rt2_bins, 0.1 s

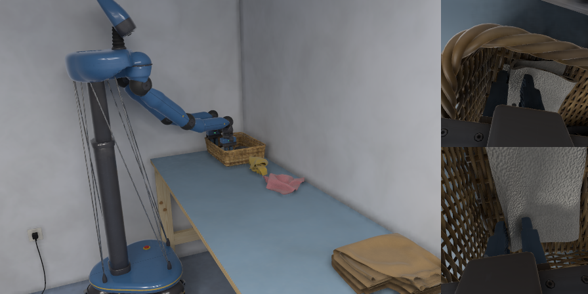R 638 -28 45, 0 0 -100, 100 1 0, 20. L 641 216 45, 0 0 -100, 100 1 0, 20. Base. Camera -343 -2194 788, 38 88 -28, 91 -41 -5

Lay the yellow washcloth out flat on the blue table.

0 127 128 131 128 128 128 200 127 128 131 128 128 128 202 128 128 128
